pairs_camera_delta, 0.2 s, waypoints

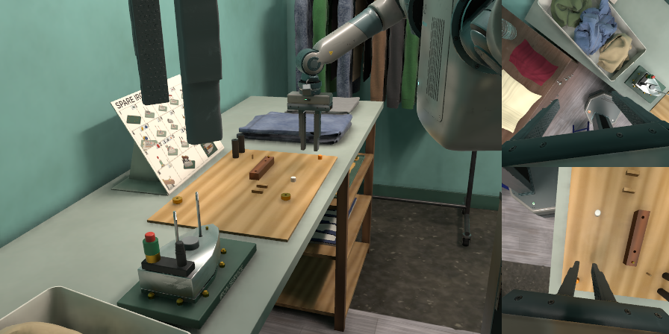R 183 -65 1544, 4 94 35, -93 -9 35, 30. L -62 -51 409, 4 93 36, -41 -31 86, 128. Base. Camera 565, -4 -93 -35

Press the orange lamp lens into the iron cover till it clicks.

R: position x=+34 y=-7 z=+48 rotation rx=+0.4 ry=+0.0 rz=+0.0 | L: position x=+0 y=+0 z=+0 | base forward=+0 left=+0 turn_left=+0.0
